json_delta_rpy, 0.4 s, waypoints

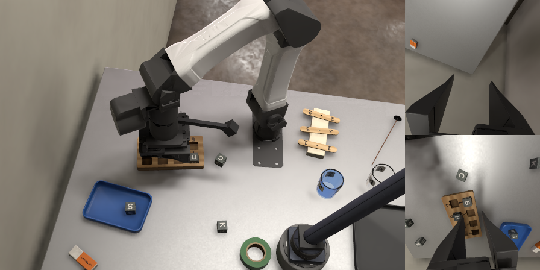R 245 -192 64, 0 0 -100, -9 100 0, 38. L 319 329 129, 57 -15 -81, 1 98 -18, 75. Camera 217 345 973, 0 -54 -84, -100 -4 3

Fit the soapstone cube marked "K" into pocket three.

{"right": {"position": {"x": -78.3, "y": 136.6, "z": -7.4}, "rotation": {"roll": -0.1, "pitch": 0.3, "yaw": 0.2}}, "left": {"position": {"x": 0.0, "y": -0.1, "z": 0.1}}}
